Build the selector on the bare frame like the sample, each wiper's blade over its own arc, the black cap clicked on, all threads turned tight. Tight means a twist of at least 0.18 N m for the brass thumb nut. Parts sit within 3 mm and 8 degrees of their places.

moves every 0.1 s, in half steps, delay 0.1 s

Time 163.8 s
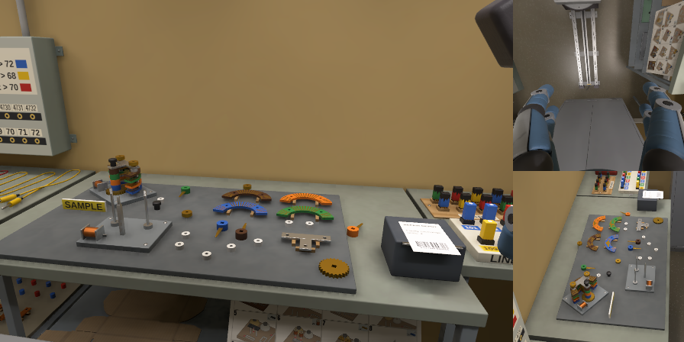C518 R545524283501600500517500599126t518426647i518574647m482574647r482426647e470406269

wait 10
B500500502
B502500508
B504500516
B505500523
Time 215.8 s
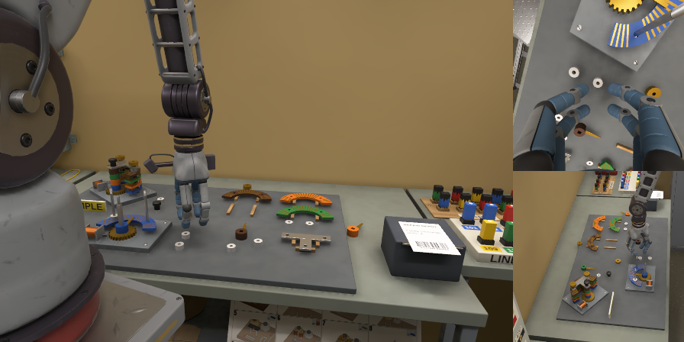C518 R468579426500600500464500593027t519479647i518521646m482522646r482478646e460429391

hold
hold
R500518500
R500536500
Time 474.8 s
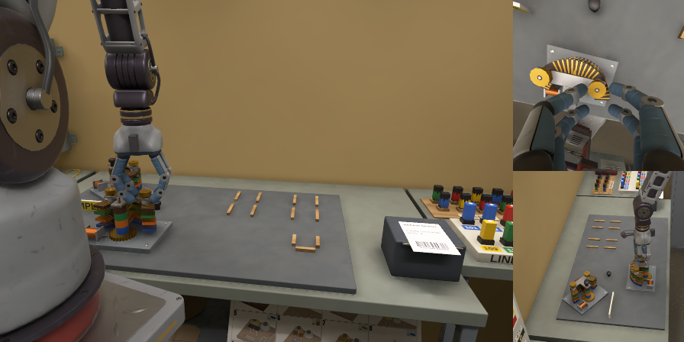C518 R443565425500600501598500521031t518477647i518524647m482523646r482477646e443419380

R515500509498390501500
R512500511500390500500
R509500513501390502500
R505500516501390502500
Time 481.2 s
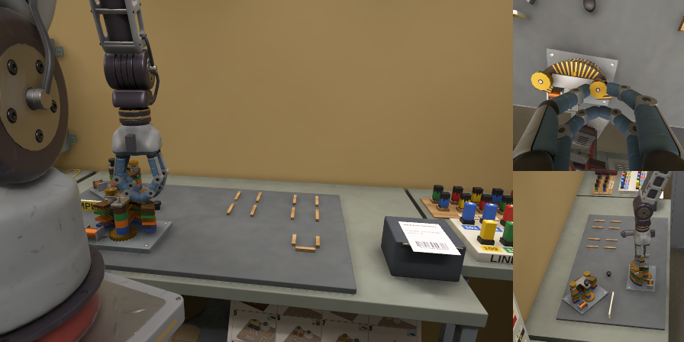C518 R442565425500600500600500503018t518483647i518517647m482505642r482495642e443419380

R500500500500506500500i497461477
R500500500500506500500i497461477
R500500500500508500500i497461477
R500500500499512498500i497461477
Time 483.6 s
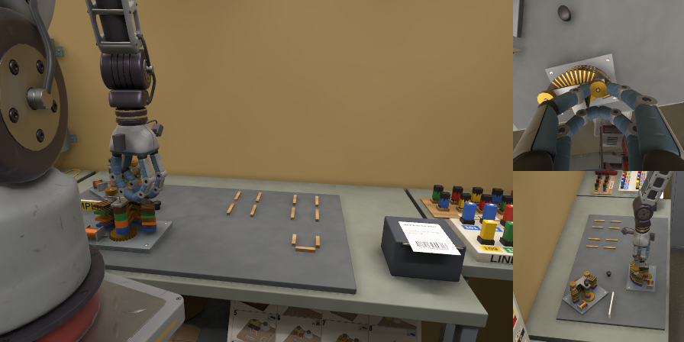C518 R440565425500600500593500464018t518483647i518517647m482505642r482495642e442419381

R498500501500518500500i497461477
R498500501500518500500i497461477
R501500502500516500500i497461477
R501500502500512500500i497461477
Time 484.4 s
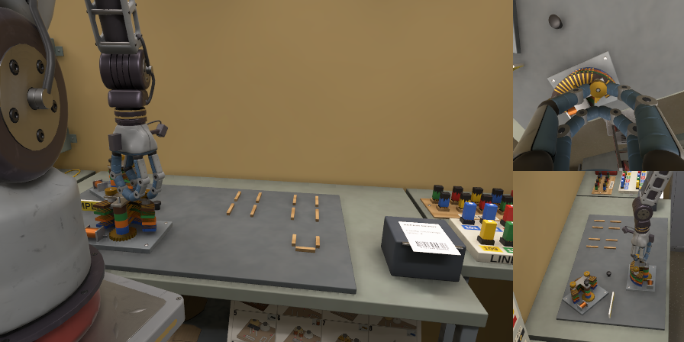C518 R440565425500600500587500450018t518483646i518517647m482505642r482495642e442419381

R500500500500510500500i496461477
R500500500500512500500i496461477
R501500502500514500500i496461477
R501500502500512500500i496461477
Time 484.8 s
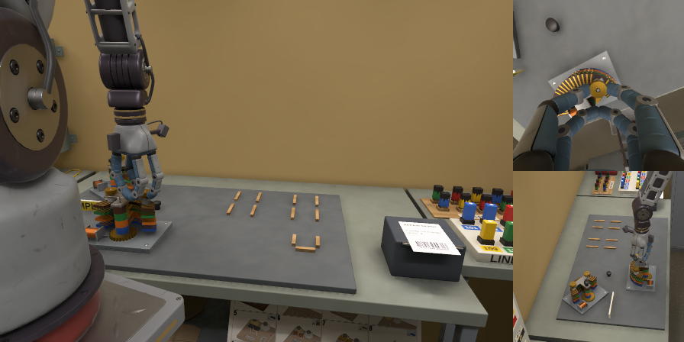C518 R439565425500600500583500444018t518483646i518517647m482505642r482495642e441419381

R500500500500508500500i496461477
R500500500500506500500i496461477
R502498499500506500500i496461477
R503498501499508498500i496461477
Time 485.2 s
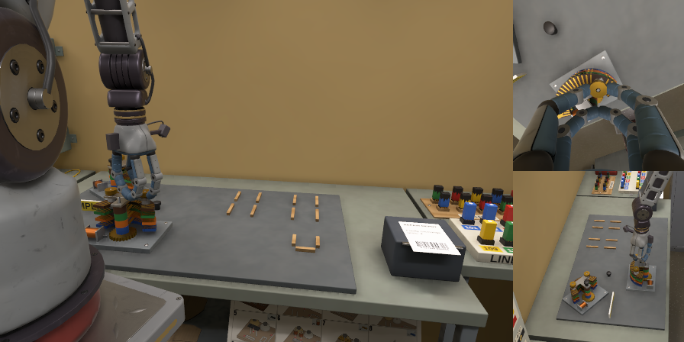C518 R439565426499600500580501440018t518483646i518517647m482505642r482495642e441419381

R501500502501510497500i496461477
R500500500502512499500i496461477
R500500500500516500500i496461477
R501498502500516500500i496461477
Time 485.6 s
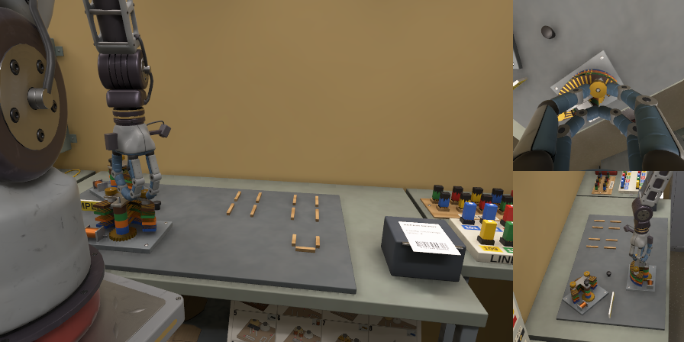C518 R439565426500600500574500433018t518483646i518517647m482505642r482495642e441419381

R501498502500516500500i496461477
R500500500500512500500i496461477
R500500500500508500500i496461477
R500498500500508500500i496461477
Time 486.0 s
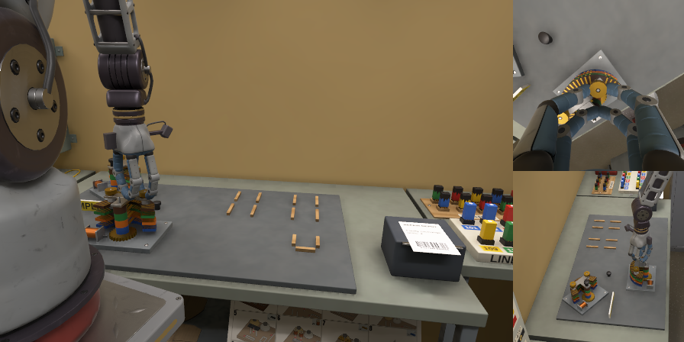C518 R439565426500600500569500428018t518483646i518517647m482505642r482495642e441419381

R503498501500508500500i495461477
R503500501500506500500i495461477
R500500500500508500500i495461477
R500500500500498500500i495461477
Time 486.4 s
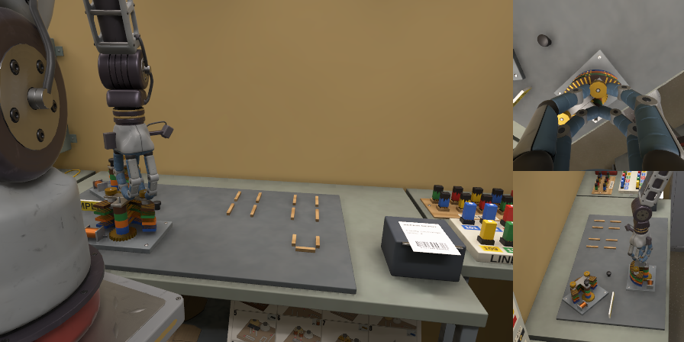C518 R438565426500600500566500424018t518483646i518517647m482505642r482495642e441419381

Ri495461477
Ri495461477
Ri495461477
Ri495461477
Ri495461477
R502500499500498500500t501515494i497478491m500487494r500513494
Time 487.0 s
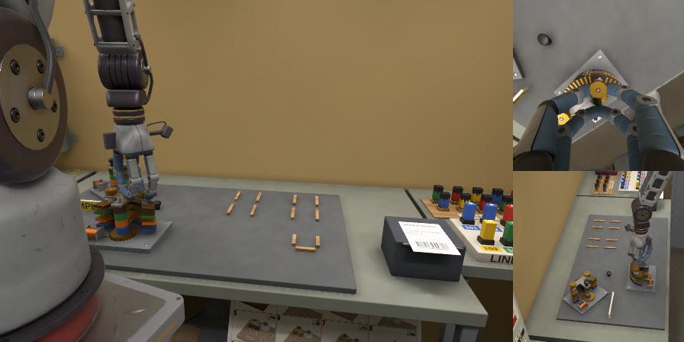C518 R438565426500600500567500426018t518483646i518517647m482505642r482495642e441419381

R502500499500492500500t500499500i500499500m500499500r500501500
R502500499500492500500i500501500m500501500r500499500
hold
Rt500500499i500500499m500500499r500500499
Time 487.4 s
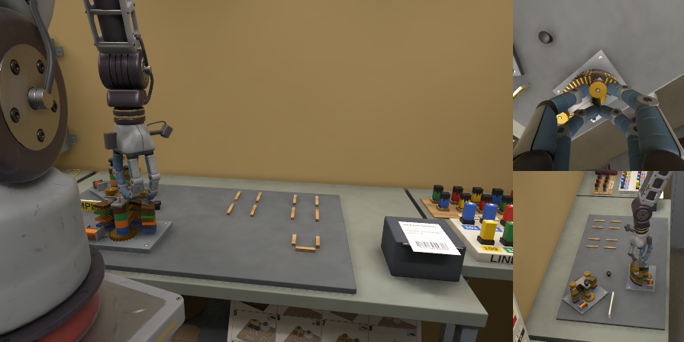C518 R439565426500600500571500429022t518481647i518519647m482507643r482493643e441419381

Ri500501500
Rt500496500i500505500m500504500r500496500
R500500500500496500500t500494500m500511502r500489502
R505500497500466500500m500513503r500487503
R512500492500428500500t501501500i500497499m500506504r500494504
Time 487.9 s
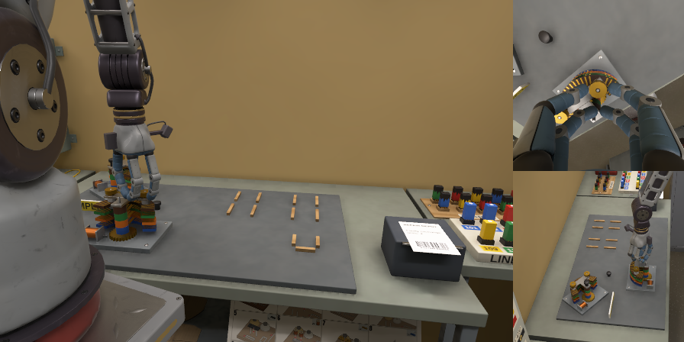C518 R439565426500600500574500432031t518476646i518523647m482514643r482486643e441419381

R515500493501408502500t501507500i500493499m500500502r500500502
R514500496501406502500t500510500i500490499m500497501r500503501
R511500498500434500500t500510500i500495500m500496500r500504500
Rt500499500i500501500m500496501r500504501
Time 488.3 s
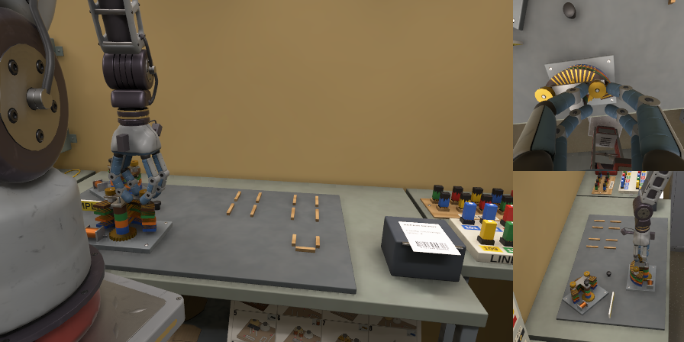C518 R441565425499600500599501484023t519480647i518519647m482517646r482483646e443419381

R502502499500494500500i500501499m500496500r500504500
Rt500511496i500486495m500490496r500510496
Rt500522492i500472488m500477488r500523488
Rt500530486i500462479m500469480r500531480
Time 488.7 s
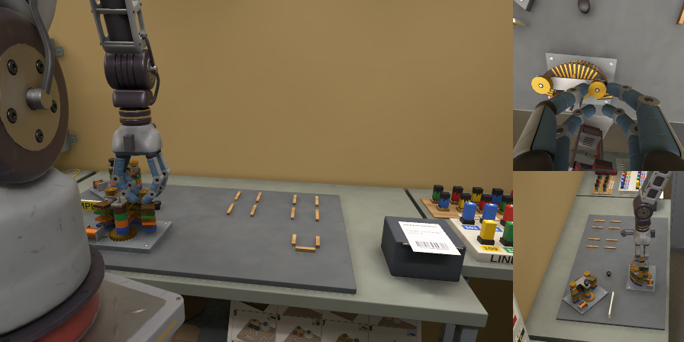C518 R442565425499600500600501496021t519480647i518518646m482511646r482489646e443419380

R500500500499506498500t500529485m500474483r500526483
R498500501499514498500i500462479
R497500499500516500500t500529485
R497500499500516500500
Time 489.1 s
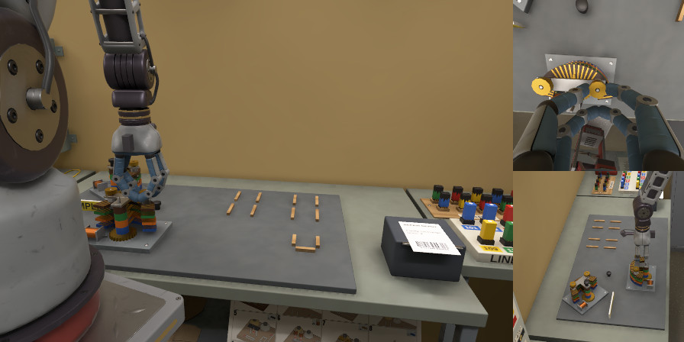C518 R442565425500600500600500492018t518482647i518516646m482505642r482495642e443419381

R500500500500514500500
R500500500500510500500
R500500500500508500500
R500500500500508500500
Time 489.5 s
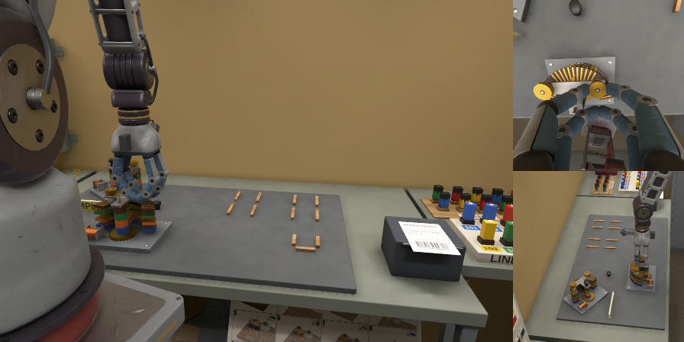C518 R441565425500600500598500483018t518482647i518517646m482505642r482495642e443419381

R500500500500508500500
hold
R500500500500506500500
R500500500500508500500
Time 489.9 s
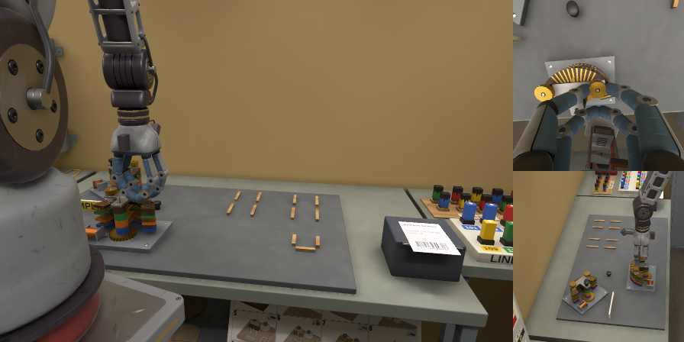C518 R441565425500600500598501480018t518482647i518517646m482505642r482495642e443419381

R500500500500508500500
R500500500500508500500
R500500500500508500500
R500500500500508500500i499462478
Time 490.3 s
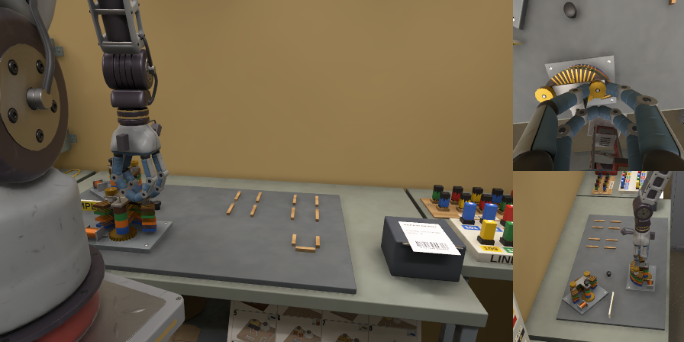C518 R441565425499600500597501475018t518482647i518517646m482505642r482495642e442419381

R500500500500510500500
R500500500500514500500i499462478
R498500501500516500500i499462478
R498500501500518500500t501529486i499462478
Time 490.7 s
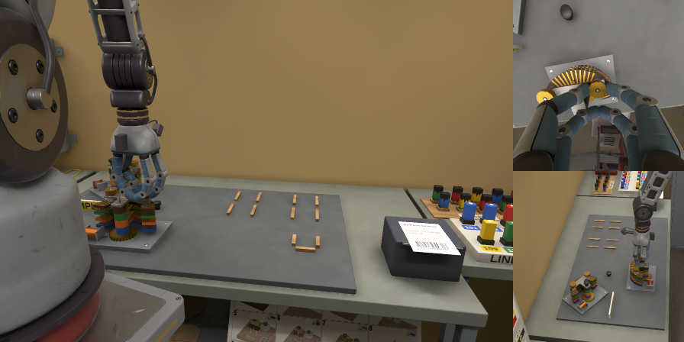C518 R441565425499600500595501469018t518482647i518516646m482505642r482495642e442419381

R498500501500518500500i498462478
R498500501500518500500i498462478
R498500501499518498500i498462478
R498500501499518498500i498462478
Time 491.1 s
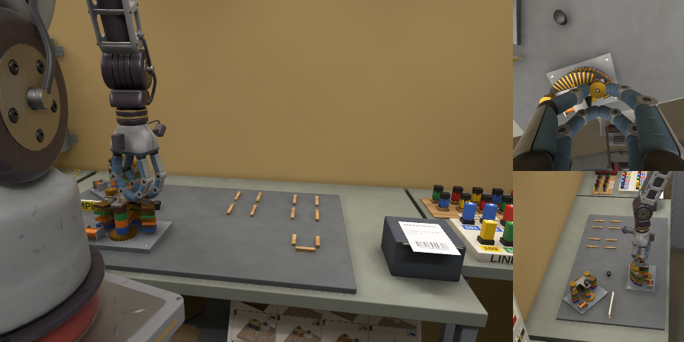C518 R440565425499600500590501456018t518482647i518517646m482505642r482495642e442419381

R498500501500518500500i498462478
R498500501500518500500i498462478
R500500500500518500500i498462478
R498500501500518500500i498462478
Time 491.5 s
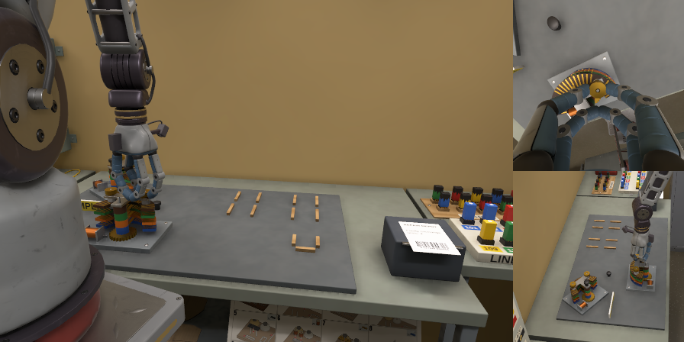C518 R440565425500600500584500446018t518482647i518517646m482505642r482495642e442419381

R498500501500518500500i498462478
R498500501500516500500i497462478
R498500501500516500500i497462478
R498500501500518500500i497462478
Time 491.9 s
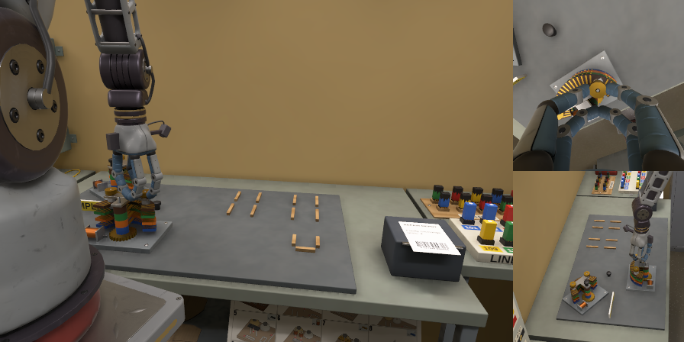C518 R439565426499600500577501437018t518482647i518517646m482505642r482495642e441419381

R498500501500518500500i497462478
R498500501500518500500i497462478
R498500501499518498500i497462478
R498500501499518498500i497462478
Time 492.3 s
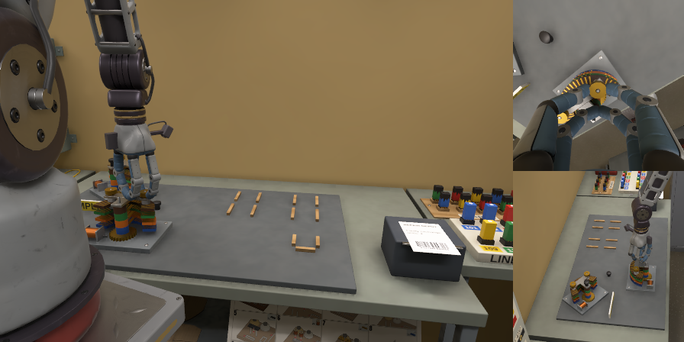C518 R439565426499600500569501427018t518482647i518517646m482505642r482495642e441419381

R500500500500516500500i497462478
R500500500500516500500i497462478
R498500501500518500500i496462478
R497500499500518500500i496462478
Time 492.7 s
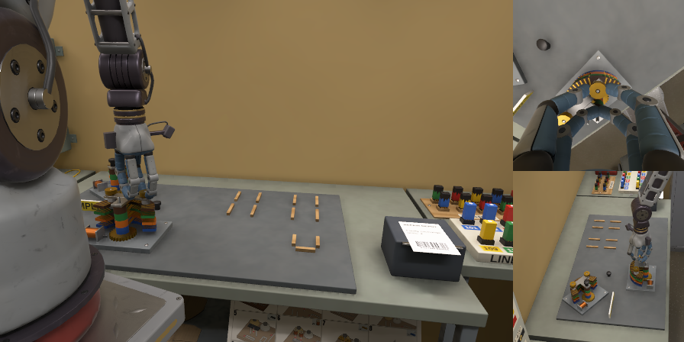C518 R439565427500600500561500421018t518482647i518517646m482505642r482495642e441419381

R499500498500496500500i496462478
Ri496462478
Rt500527486i496462477
Ri496462477
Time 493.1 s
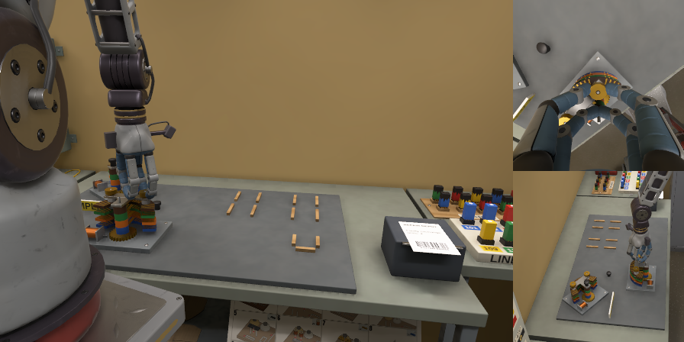C518 R439565427500600501560501420017t519484647i518516646m482505642r482495642e441419381

Ri496462477
Ri496462477
R500500500i497462477
Ri497462477
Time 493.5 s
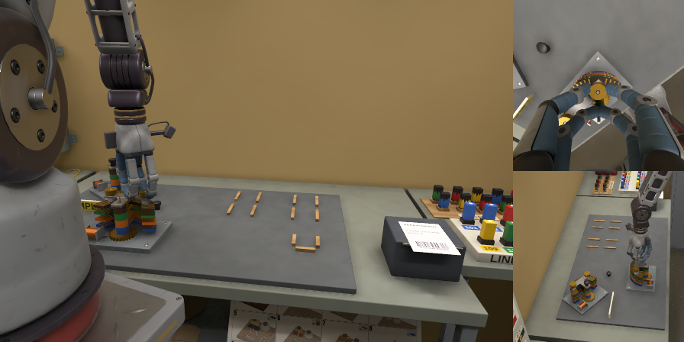C518 R439565427500600501560501420017t520484646i518516646m482505642r482495642e441419381

Ri497462477
Ri497462478
Rt499524488i497465481m500477486r500523486
R499500498500496500500t500511496i498483494m500489495r500511495
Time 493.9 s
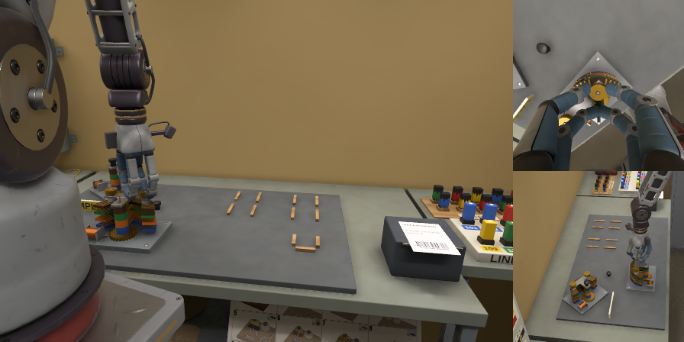C518 R439565427500600500560501420016t520484646i518516646m482505642r482495642e441420381

R498500497500490500500t500499500i500499500m500501500r500499500
Ri500501500m500501500r500499500
R499500498500496500500m500502500r500498500
Rt500500499i500500499
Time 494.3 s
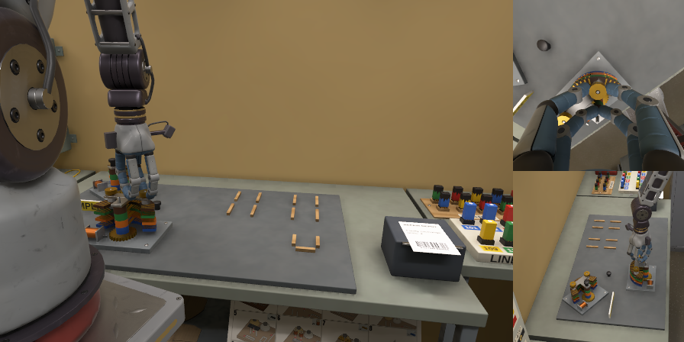C518 R439565427500600501563501422021t520481647i518518647m482507643r482493643e441419381

Rt500499500i500501500m500502500r500498500
Rt499495500i500505500m500507501r500493501
R499500498500494500500t499493500i500507500m500512502r500488502
R503500493500458500500t499495500i500505500m500512503r500488503
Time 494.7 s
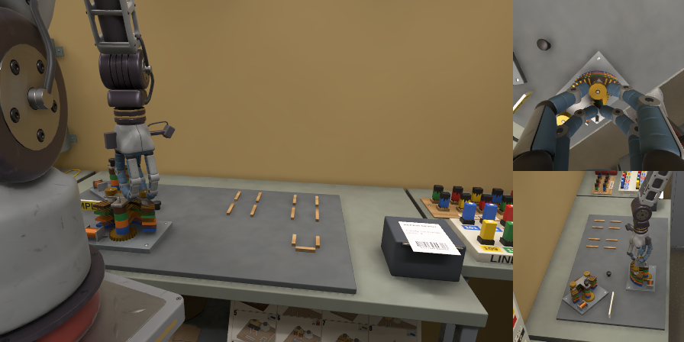C518 R439565427500600500564500423027t519478647i518521646m482512644r482488644e441419381

R510500489500414500500t499502500i500498500m500503502r500497502
R513500491500392500500t500508500i500493500
R515500493500394500500t500511500i500490500m500496501r500503501
R509500496500430500500i500490500m500496500r500504500
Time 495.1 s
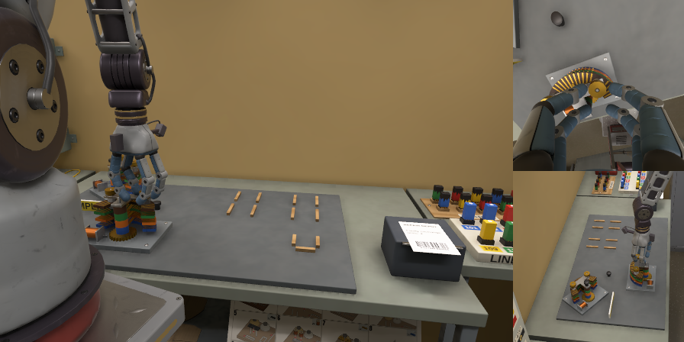C518 R441565425500600500594500466027t518478647i518521646m482518646r482482646e442419381

Rt500499499i500500499m500495500r500504500
R502502499498496501500i500501499m500495500r500505500
Rt499513496i500484494m500488495r500512495
R500500500500500500500t500523491i500470487m500476487r500524487
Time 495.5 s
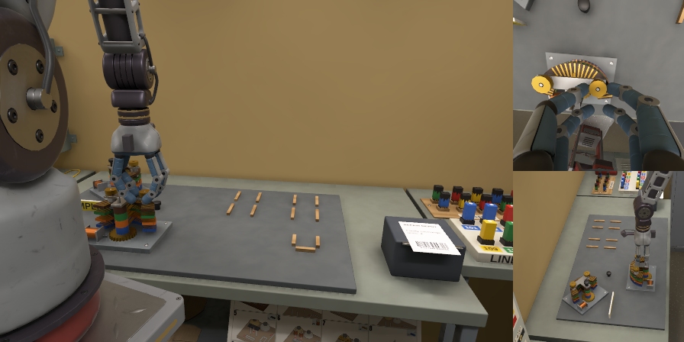C518 R442565424500600500600500496024t519479647i518520647m482513647r482486646e443419380

Rt500524490i500468485m500477486r500523486
R498500501500506500500t500516494i500478491m500491496r500509496
R498500501500514500500t500519492i500474489m500488494r500512494
R498500501500516500500t500518493i500475490m500489495r500511495
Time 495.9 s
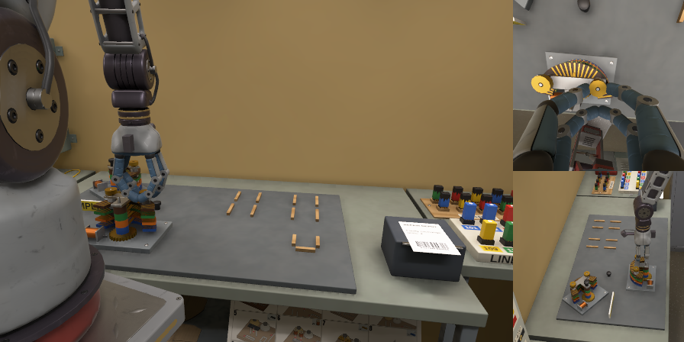C518 R442565424500600500600500495019t518482647i518518646m482505642r482494642e443419380

R498500501500516500500i500474489m500488494r500512494
R498500504500516500500t500521491i500471486m500484491r500516492
R498500504500516500500t501524489i500468483m500481489r500519489
R498500504502516499500t501526487i500465480m500478486r500522486
